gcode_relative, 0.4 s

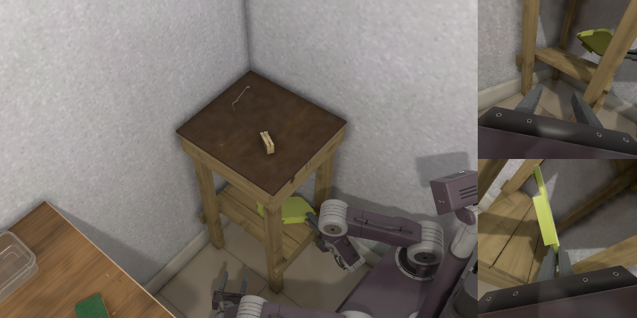R 477 -169 372, 92 -32 -24, 8 -46 89, 7. L 553 169 304, 51 -81 -31, -85 -53 0, 60. Camera -143 733 2053, 47 -43 -77, -74 -66 -8

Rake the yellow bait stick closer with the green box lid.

T1 G91 G1 X0.1 Y10.3 Z7.8 A15.5 B-0.6 C-4.9 S5.4
